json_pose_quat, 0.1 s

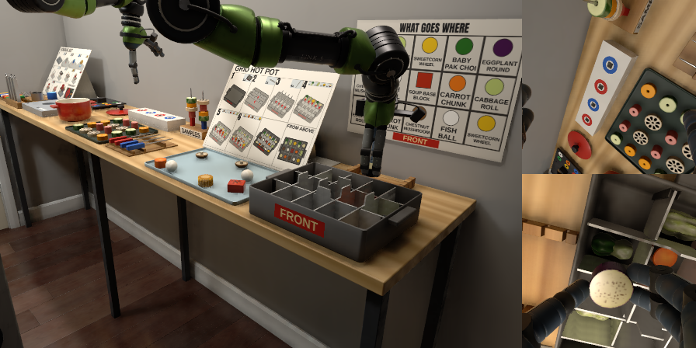R 466 -550 110, 1 0 -100, -99 -11 -1, 31, tips 0 -24 145, 12 24 147, -12 24 147. L 706 293 252, 53 10 -84, -84 -5 -54, 126, tips 0 75 145, 12 -74 147, -12 -74 147. Base. Camera -323 -709 369, 83 44 -35, 48 -88 1
{"right": {"position": [0.466, -0.550, 0.110], "rotation": [0.003, -0.744, 0.668, -0.001], "gripper": 0.031, "thumb": [0.000, -0.024, 0.145], "index": [0.012, 0.024, 0.147], "middle": [-0.012, 0.024, 0.147]}, "left": {"position": [0.706, 0.293, 0.252], "rotation": [0.226, -0.703, 0.653, -0.168], "gripper": 0.126, "thumb": [0.000, 0.075, 0.145], "index": [0.012, -0.074, 0.147], "middle": [-0.012, -0.074, 0.147]}, "base": [0.000, 0.000, 0.000]}

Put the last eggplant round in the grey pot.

{"right": {"position": [0.452, -0.608, 0.104], "rotation": [-0.001, -0.681, 0.732, -0.003], "gripper": 0.016, "thumb": [0.000, -0.019, 0.144], "index": [0.012, 0.019, 0.146], "middle": [-0.012, 0.019, 0.146]}}
